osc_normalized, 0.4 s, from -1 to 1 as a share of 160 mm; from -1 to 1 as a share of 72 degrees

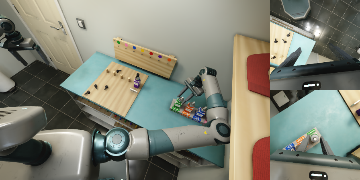R 380 -700 137, -8 28 -96, 96 27 0, 48. L 640 288 307, 0 0 -100, 0 100 0, 128. Base. Camera -26 -279 894, 56 -9 -82, -11 -99 4

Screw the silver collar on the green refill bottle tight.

[-0.003, 0.002, -0.002, -0.166, -0.129, 0.572, 0.25, 0.000, 0.000, 0.000, 0.000, 0.000, 0.000, -1.00, 0.000, 0.000, 0.000]
